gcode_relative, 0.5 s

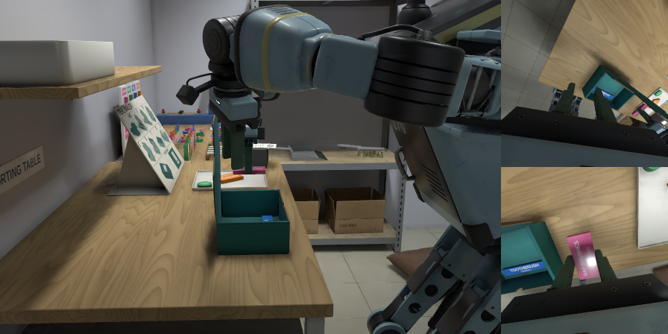R 465 -222 116, 0 1 -100, 0 -100 -1, 39. L 498 236 249, 1 -24 -97, 37 -90 23, 36. Base. Camera 476 1060 439, -1 -97 -25, -100 1 -1

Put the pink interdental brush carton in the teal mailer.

T1 G91 G1 X0.3 Y131.7 Z0.2 A-0.2 B0.0 C1.0 S36.3
